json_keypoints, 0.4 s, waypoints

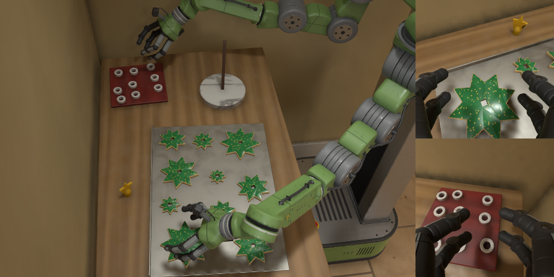R 765 -231 962, 75 16 -64, 21 -98 0, 38, tips 18 -27 147, 18 27 147, -18 27 147, -18 -27 147. L 704 454 934, 69 -34 -64, -44 -90 0, 99, tips 18 58 147, 18 -57 147, -18 -57 147, -18 57 147. Base. Camera 720 1025 2013, -8 -62 -78, -99 12 1
{"right": {"points": [675.0, -250.3, 1039.2, 759.1, -202.8, 962.3, 771.2, -259.3, 962.4], "thumb": [18.4, -26.8, 146.9], "index": [18.4, 26.9, 146.8], "middle": [-18.4, 27.0, 146.8], "ring": [-18.4, -27.0, 146.8]}, "left": {"points": [621.4, 494.7, 1010.8, 677.7, 400.6, 933.7, 730.1, 507.8, 933.5], "thumb": [18.4, 58.0, 146.7], "index": [18.4, -57.3, 146.8], "middle": [-18.4, -57.3, 146.8], "ring": [-18.4, 57.3, 146.8]}, "base": [0.0, 0.0, 0.000]}

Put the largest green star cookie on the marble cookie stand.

{"right": {"points": [675.0, -250.1, 1038.9, 759.1, -202.5, 962.0, 771.3, -259.4, 962.1], "thumb": [18.4, -27.5, 147.3], "index": [18.4, 27.2, 146.9], "middle": [-18.4, 27.2, 146.9], "ring": [-18.4, -27.3, 146.9]}, "left": {"points": [621.5, 493.2, 966.3, 677.9, 399.2, 889.2, 730.2, 506.5, 889.1], "thumb": [18.4, 57.3, 147.4], "index": [18.4, -57.6, 147.0], "middle": [-18.4, -57.6, 147.0], "ring": [-18.4, 57.6, 147.0]}, "base": [0.2, 0.1, 0.000]}
